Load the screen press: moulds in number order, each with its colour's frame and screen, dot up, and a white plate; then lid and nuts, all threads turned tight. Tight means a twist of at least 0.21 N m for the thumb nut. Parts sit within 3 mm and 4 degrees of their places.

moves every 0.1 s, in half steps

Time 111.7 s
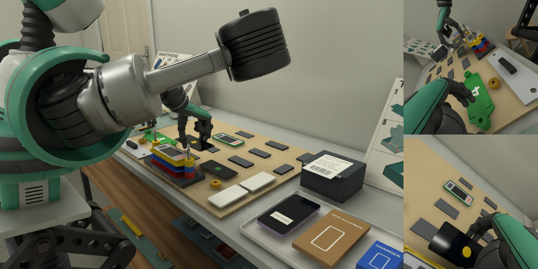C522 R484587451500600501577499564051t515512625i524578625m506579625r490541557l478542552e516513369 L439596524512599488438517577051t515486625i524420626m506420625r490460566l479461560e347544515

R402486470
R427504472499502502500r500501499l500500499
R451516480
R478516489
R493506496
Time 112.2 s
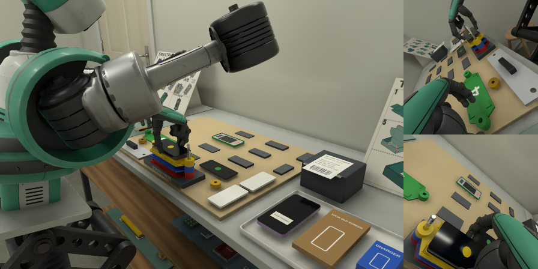C522 R470588446500600500577500564051t515512625i524578625m506579625r490542556l478542551e513511379 L439596524512599488438517577051t515486625i524420626m506420625r490460566l479461560e347544515

hold
hold
R501506498497498500500
R504514498
hold
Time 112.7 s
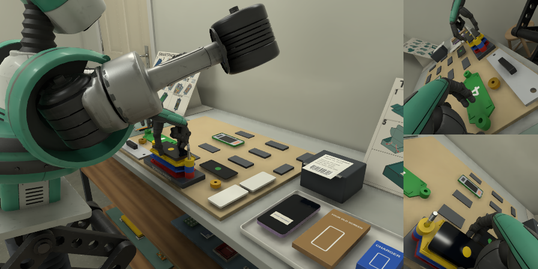C522 R470590445500600499577501564051t515512625i524578625m506578625r490542556l478542551e514511379 L439596524512599488438517577051t515486625i524420626m506420625r490460566l479461560e347544515

R500502500
hold
hold
Rt500510499i500496500m500496500r500501500
Rt500503500i500499500m500499500
Rt500499500i500501500m500501500r500499500
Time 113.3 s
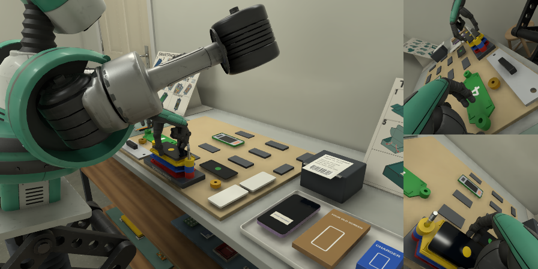C522 R470590445500600499577501564052t515512625i524579626m506579626r490543556l478542551e514512379 L439596524512599488438517577051t515486625i524420626m506420625r490460566l479461560e347544515

Rt500498500i500501500r500499500
Rt500498500i500502500m500502500
Rt500498500i500502500m500502500
Rt500497500i500503500m500503500
Rt500499500i500503500m500503500r500498502l500499501
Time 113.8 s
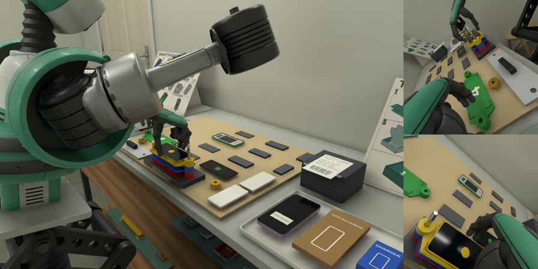C522 R470590445500600499577501564059t515508625i524582625m506582625r490542556l478542551e514512379 L439596524512599488438517577051t515486625i524420626m506420625r490460566l479461560e347544515

Rr500499506l501498505
Rr500499505l501499504
Ri500501500m500501500l501499506
Rr500500502
Rr500500502l500499504
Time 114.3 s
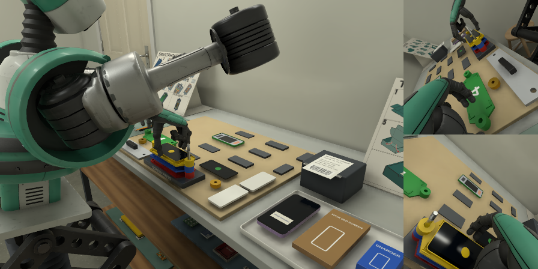C522 R470590445500600499577501564061t515509625i524584625m506584625r490540562l479539558e514512379 L439596524512599488438517577051t515486625i524420626m506420625r490460566l479461560e347544515

R501498498t500497500i500503500m500503500r500500502l500500502
R511488496500508500500t500496500i500505500m500505500r500500502l500500501
R522478492500518500500r500500502
R536474488500528500500r500500502
R547474485498534499500e499484476
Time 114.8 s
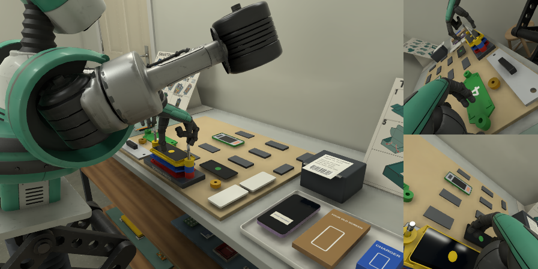C522 R476586444500600499586501552069t515505625i524589626m506589625r490540566l479539559e514511376 L439596524512599488438517577051t515486625i524420626m506420625r490460566l479461560e347544515

R551474483498538499500
R550476484501538498500
R551482483501538498500
R551488483500538497500
R551500480498538499500
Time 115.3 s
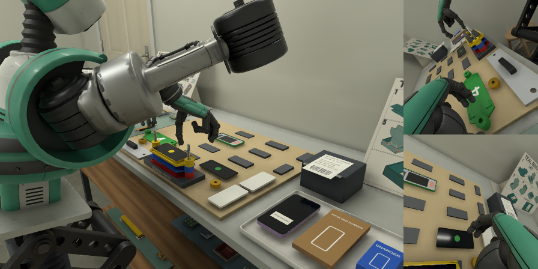C522 R490581439501600499598499519070t515505625i524589626m506589625r490540566l479539559e515509370 L439596524512599488438517577051t515486625i524420626m506420625r490460566l479461560e347544515

R551510480500538500500
R549516479501538498500e503506490
R549518479500538497500
R549518479500540497500
R549522479501540498500
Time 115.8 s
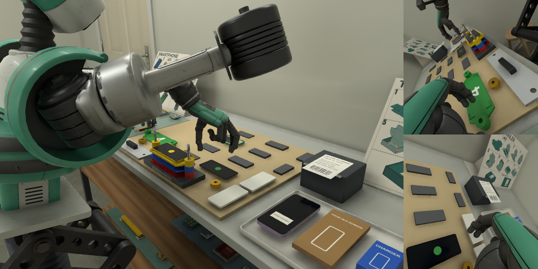C522 R503586434501600500598499483070t515505625i524589626m506589625r490540566l479539559e516512367 L439596524512599488438517577051t515486625i524420626m506420625r490460566l479461560e347544515

R549522479501538498500
R551520477500538500500
R551520477500538500500
R549520479501538498500e504512493
R549520479501538498500e502508494
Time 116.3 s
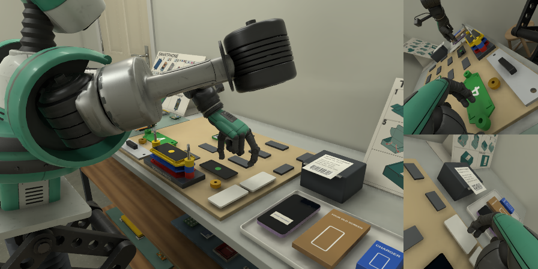C522 R517592428501600500586499449070t515505625i524589626m506589625r490540566l479539559e517517364 L439596524512599488438517577051t515486625i524420626m506420625r490460566l479461560e347544515

R549520479501538498500
R549520479501538498500
R545520481501536498500
R536522486501528498500
R525522489500518500500
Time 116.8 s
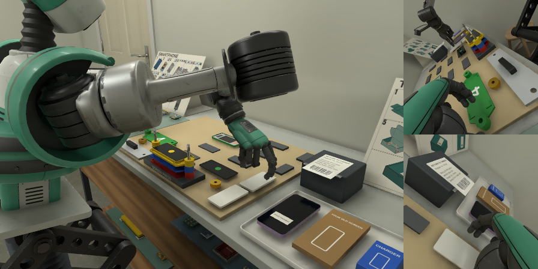C522 R528597424502600501567499426070t515505625i524589626m506589625r490540566l479539559e518521363 L439596524512599488438517577051t515486625i524420626m506420625r490460566l479461560e347544515

R512514495500510500500
hold
hold
R498500499
hold
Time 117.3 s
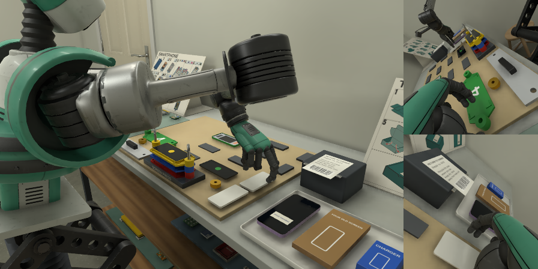C522 R529599423502600500565499424070t515505625i524589626m506589625r490540566l479539559e518522363 L439596524512599488438517577051t515486625i524420626m506420625r490460566l479461560e347544515

hold
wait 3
R501512498t500504500i500495500m500495500
R501524498499498502500
R500530500t500504500m500495500
R500526500t500504500i500495500m500495500
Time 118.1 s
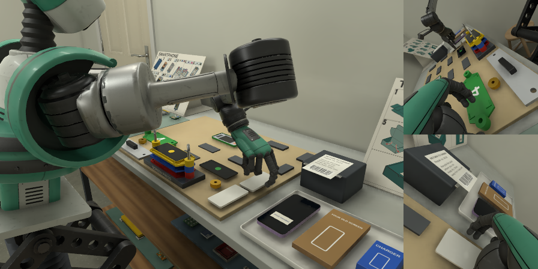C522 R529603423501600500565499424061t515508625i524585625m506584625r490540566l479539559e519524364 L439596524512599488438517577051t515486625i524420626m506420625r490460566l479461560e347544515

R500514500i500495500m500495500
Rt500504500i500495500m500495500
Rt500504500i500495500m500495500
Rt500504500i500495500m500495500
R500500500t500504500i500495500m500495500
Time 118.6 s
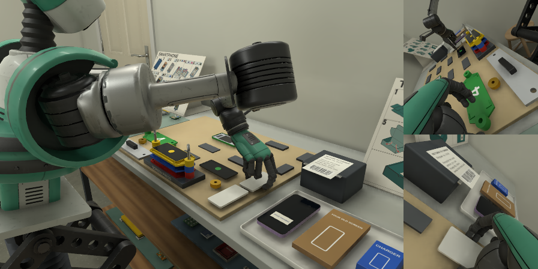C522 R529605423502600500566499424048t515514625i524577626m506576625r490540566l479539559e519525365 L439596524512599488438517577051t515486625i524420626m506420625r490460566l479461560e347544515

Rt500504500i500494500m500495500
Rt500501500i500499500m500499500
Rt500506499i500498499m500498499r500500499
Rt501511498i499497499m500496498r500500497l500500497
Rt501513498i499495499m500495498l501500497
Rt501511499r500500497
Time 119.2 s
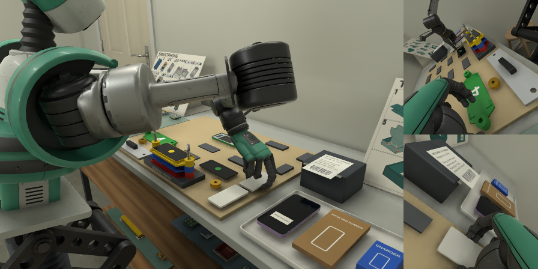C522 R530605423502600500565499424044t515516624i524575625m507575625r490540563l479539557e519525365 L439596524512599488438517577051t515486625i524420626m506420625r490460566l479461560e347544515

Rt500512499i500493499m500493499r500500497l501501498
R497496500l501500498 L500502500t500497500i500503500m500503500
R492482504500494500500r500500497l500500498e497486503 L500512500t500495500i500505500m500505500
R485468508500486500500t501512498l500500498 L500524500t500495500i500505500m500505500
R474468515500478500500m499494498r500500497l500500498 L497530500t500495500i500506500m500505500
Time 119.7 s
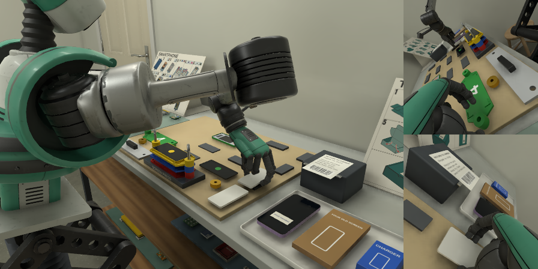C522 R528602424502600500569499428044t515515625i524574625m507574625r491540559l479540554e519522364 L439598524512599488439517577042t515482625i524425626m506425625r490460566l479461560e348544515

R465476520500470500500 L497528500t500495500i500506500m500505500
R459482523500464500500r499501498l500501498 L500516500t500496500i500506500m500505500
R461484525499464502500 Lt500495500i500506500m500505500
R461484525499464502500 Lt499495500i500506500m500505500
R459484523500464500500r500502499l500501499e494482513 Lt499495500i500506500m500505500
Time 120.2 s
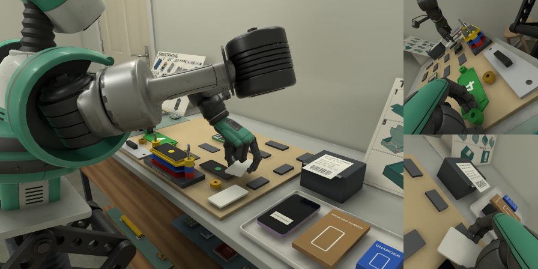C522 R518597430501600500588499452044t515515624i524574625m506574625r490541557l479541552e518519366 L439602524512599488438517577027t515475625i524434626m506433625r490460566l479461560e348545515

R458484525500464500500 Lt500494500i500506500m500505500
R458484525500464500500 Lt500494500i500502500m500505500
R459486523500464500500 Lt500499499i500501499m500505500
R459484523500464500500 Lt500495498i500505498m500502499
R461484525500464500500 Lt501488497i499509498m500504498r500500498l500500498
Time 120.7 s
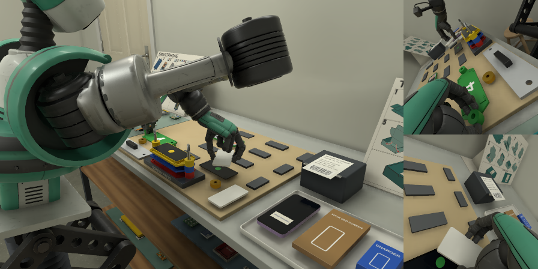C522 R507593436502600500599498484044t515515624i524574625m506574625r490542556l478541551e517516369 L439602524512599488438517577020t515473625i524438625m506438626r490460566l479461560e348545515

R459484523499464502500 Lt502481495i498510498m500506497r500500497l501500497
R458484525499464502500e495484509 Lt502480494i498510497m500507497r500500497
R458484525502464501500e494482508 Li498511496r500500497l501499497
R459484523502464501500 Lr500500497
R459484523500464500500 Lr500500497l500500498
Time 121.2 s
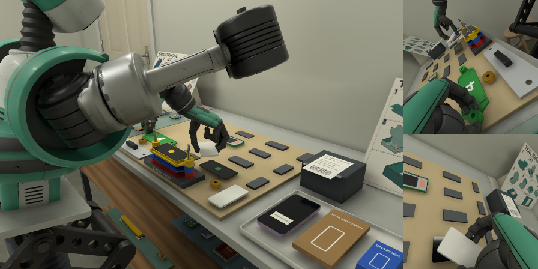C522 R496589443501600500598499518044t515515624i524574625m506574625r490542556l478541551e515512371 L439602524512599488438517577018t515471624i524438626m506438625r490460561l479460555e348545515

R459484523500464500500 Lr500500497l500500498
R456486521500464500500
R449488514499464502500 Lr500499498l500499498
R441490508500464503500e494488508
R432494497502466501500
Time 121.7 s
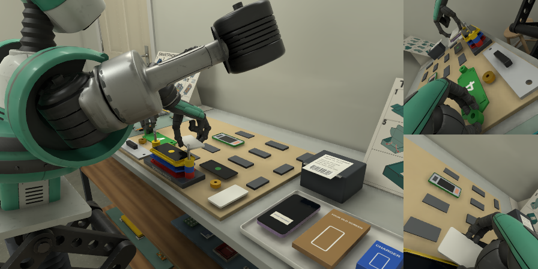C522 R483585447500600500587500549044t515515624i524574625m506574625r490542556l478541551e514510374 L439602524512599488438517577018t515471624i524438626m506438625r490459558l478459552e348545515

R427500491500468500500 Lr500499499l500499499
R441510492500474500500
R461520493499484502500
R483516496500492503500 Lt503482495r499499499l500500499
hold
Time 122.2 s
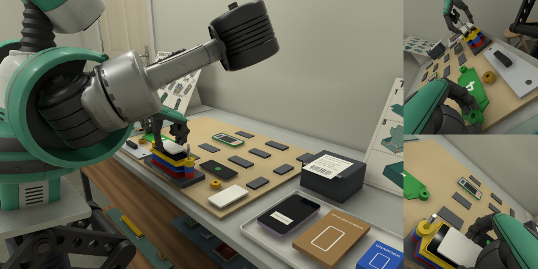C522 R470588446500600500576500566044t515515624i524574625m506574625r490542556l478541551e513510378 L439602524512599488438517577018t515471624i524438626m506438625r490458557l478458551e348545515

hold
hold
Lm500508496r500499500l501501502
Li498509497
hold
Ll501501501
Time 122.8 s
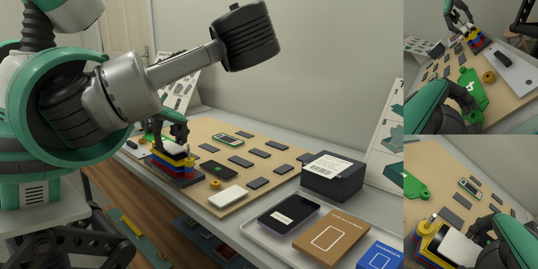C522 R470588446500600500575500566044t515515624i524574625m506574625r490542556l478541551e514510378 L439602524512599488438517577018t515471624i524438626m506438625r490457557l478459552e348545515

hold
Ll501501501
hold
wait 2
R501504498
R503510497500502500500
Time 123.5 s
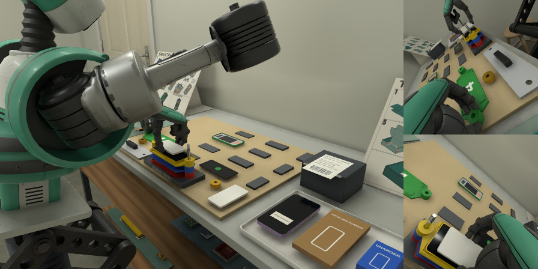C522 R470588445500600500575500566044t515515624i524574625m506574625r490542556l478541551e514510378 L439602524512599488438517577018t515471624i524438626m506438625r490457557l479460553e348545515

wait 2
R500500500
hold
Rt501510499i499495499m500496499
Rt500503500i500498500m500499500
Rt500499500i500501500m500501500
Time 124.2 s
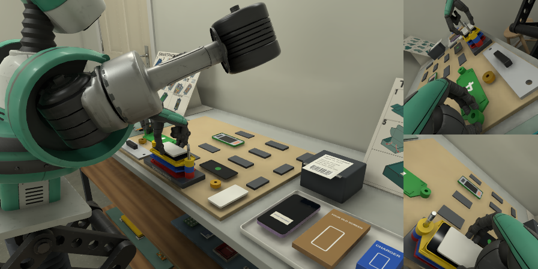C522 R470589445500600500576500565044t515515624i524574625m506574625r490542556l478541551e514511378 L439602524512599488438517577018t515471624i524438626m506438625r490457557l479460553e348545515

Rt500499500i500502500
Rt500499500i500502500m500502500
Rt500498500i500503500m500503500
Rt500497500i500503500m500504500
Rt500499500i500504500m500505500r500498502l500499502
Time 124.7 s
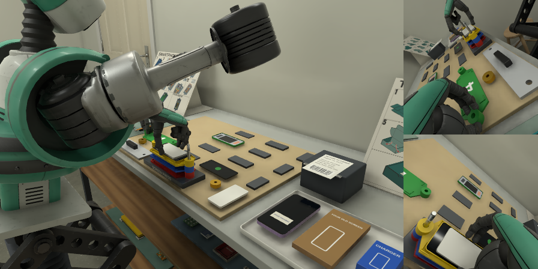C522 R470589445500600500576500565051t515512624i524578625m506578625r490542556l478541551e514511378 L439602524512599488438517577018t515471624i524438626m506438625r490457557l479460553e348545515

Rm500503500r500498506l500498505
Rt500501500l500499504
Rt500501500
Rr500500502l501500502
Rr500500502
Rr500500502l500500502
Rr500500502l500500502
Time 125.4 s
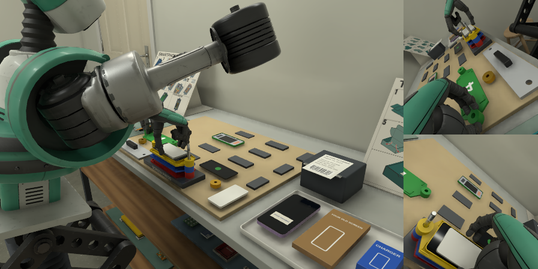C522 R470589445500600500576500565053t515512624i524580625m506581625r490540564l479540557e514511378 L439602524512599488438517577018t515471624i524438626m506438625r490457557l479460553e348545515

R503496500t500498500i500503500m500503500r500500502 L501496498
R516482503t500492500i500509500m500509500r500500502 L504480493
R535466508t500489500i500512500m500512500l500500501e502482460 L508460481
R562458513t500491500e505484439 L521446460
R585462517e506498434 L530440439
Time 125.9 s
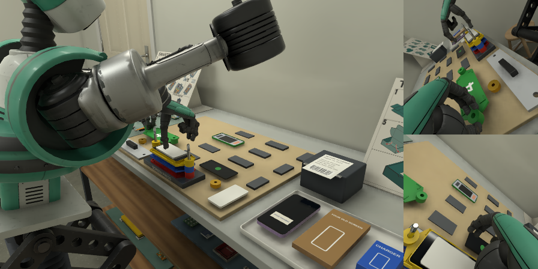C522 R478584447500600500576500565075t515502625i524592625m506592625r490540566l478540559e514509370 L441595520512599488438517577018t515471624i524438626m506438625r490457557l479460553e348544515

R601480520l501499501e508514441 L536440426
R607496522e507516451 L539440423498500499500
R607512519e507524464 L539444423
R605518518e506522471 L538444424
R605520518e504518483 L537444422498498499500
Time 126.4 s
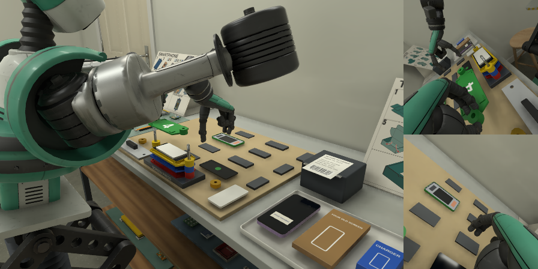C522 R505583453499600500576501565077t515501624i524593625m506593625r490540566l479539560e516513358 L451580500512599488438517577018t516471624i524438626m506438625r490457557l479460553e351542516

R607518519500500497500 L533450418
R607516519 L525458411
R605518518 L518468405e525494508
R602520518 L509480403497500497500
R597518519 L502490408
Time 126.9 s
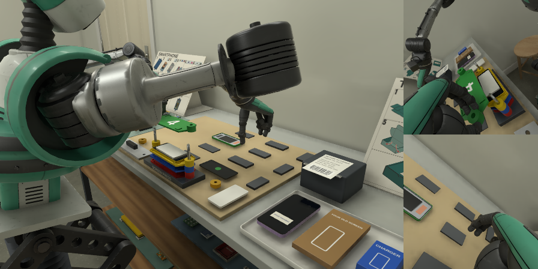C522 R534588458500600500576500565078t515501624i524593625m506593625r490540566l479539560e518518358 L457570476512598488438517576018t516471624i524438626m506438625r490457557l479460553e358541518

R578514516e503510518 L497496426
R553510511e501504517 L497498448
R528504508 L498500472
hold
R499498502501500498500
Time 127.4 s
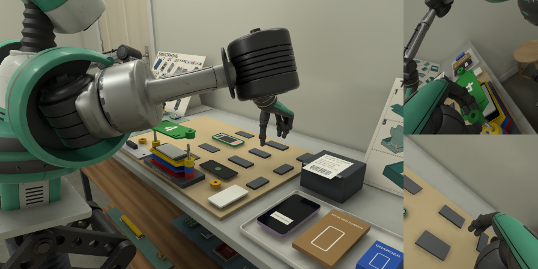C522 R547590461501600500576500565077t515501624i524593625m506593625r490540566l479539560e518520362 L457570464513598487438518576018t516471624i524438626m506438625r490457557l479460553e361542519

hold
hold
L500508500499504502500
L500516500500508503500
L500520500500508503500
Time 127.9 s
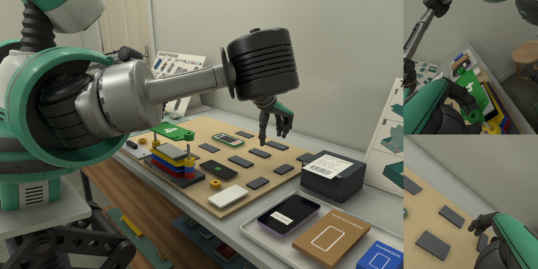C522 R546590461501600500576499565077t515501624i524593625m506593625r490540566l479539560e518520362 L457572464511598487440517578018t516471624i524438626m506438625r490457557l479460553e362543519

L500520500
L500522500
L500522500
L500514500
hold
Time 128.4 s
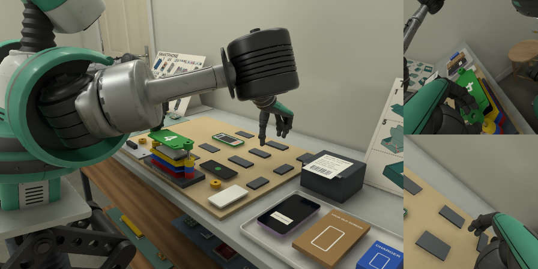C522 R546590461501600500576499565077t515501624i524593625m506593625r490540566l479539560e518520362 L457577464510599486441517579018t516471624i524438626m506438625r490457557l479460553e362545519

hold
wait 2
L501500498499500502500
L501504498
L498506499499500502500
L498508499
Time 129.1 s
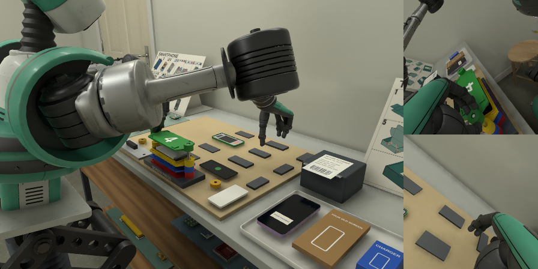C522 R546590461501600500576499565077t515501624i524593625m506593625r490540566l479539560e518520362 L457578464509599486441517579018t516471624i524438626m506438625r490457557l479460553e363545519

L500508500
L500506500
hold
hold
hold
L500496500
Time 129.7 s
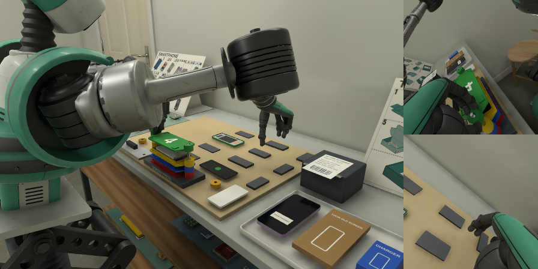C522 R546590461501600500576499565077t515501624i524593625m506593625r490540566l479539560e518520362 L457580464509599486441517579018t516471625i524438626m506438625r490457557l479460553e363546519

L500492500502502501500e506490502
L501490498503502503500
L500490497502500504500
L500492497502500504500
L500492500
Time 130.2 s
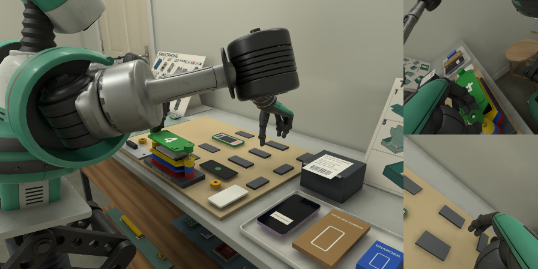C522 R546590461501600500576499565077t515501624i524593625m506593625r490540566l479539560e518520362 L457578463506599488441513580018t516471625i524438626m506438625r490457557l479460553e365544519

L500496500502500501500
hold
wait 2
L500496500498500499500
hold
L500498500497500497500
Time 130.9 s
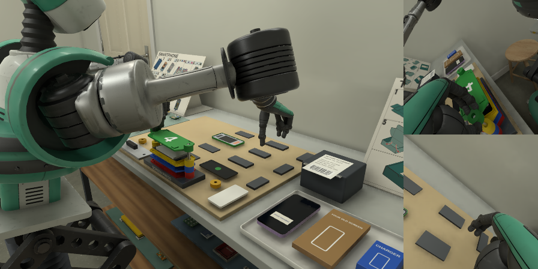C522 R546590461501600500576499565077t515501624i524593625m506593625r490540566l479539560e518520362 L457577463506599488441513580018t516471625i524438626m506438625r490457557l479460553e365544520

L499500502495502496500
hold
hold
L498500499
hold
hold
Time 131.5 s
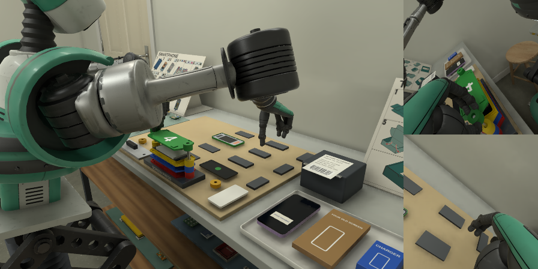C522 R546590461501600500576499565077t515501624i524593625m506593625r490540566l479539560e518520362 L457577463507599486442516580018t516471625i524438626m506438625r490457557l479460553e364544519

L500502500
L500506500
L500508500497500500500
L500506500
L500506500
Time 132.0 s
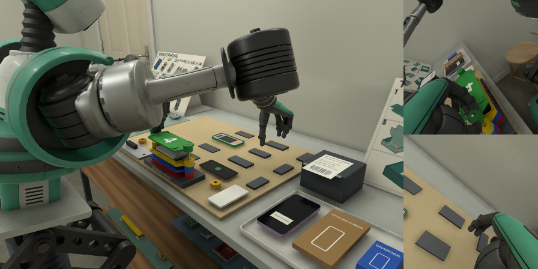C522 R546590461501600500576499565077t515501624i524593625m506593625r490540566l479539560e518520362 L457579463507599485442517580018t516471625i524438626m506438625r490457557l479460553e364545519

L498506499
L498504499
hold
hold
hold
L500508500
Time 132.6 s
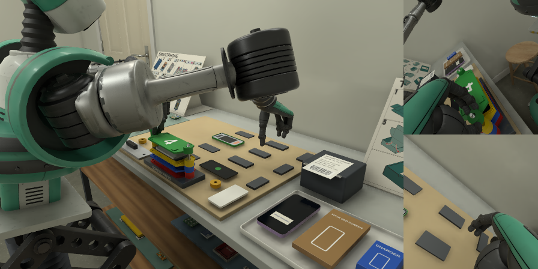C522 R546590461501600500576499565077t515501624i524593625m506593625r490540566l479539560e518520362 L457580463507599485442517580018t516471625i524438626m506438625r490457557l479460553e364545519

L500520500502500501500
L500524500
L500520500
hold
L500502500
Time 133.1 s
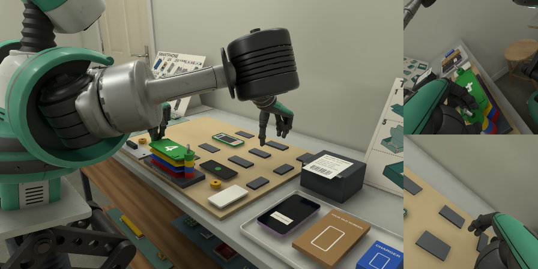C522 R546590461501600500576499565077t515501624i524593625m506593625r490540566l479539560e518520362 L457585464506599485442515580018t516471625i524438626m506438625r490457557l479460553e364547519

hold
hold
R487502515 Lt501486497i499507498m500506498l500501501
R472506534 Lt500495499i500502499m500502499
R455508553 Lt500501500i500499500m500499500l500499500
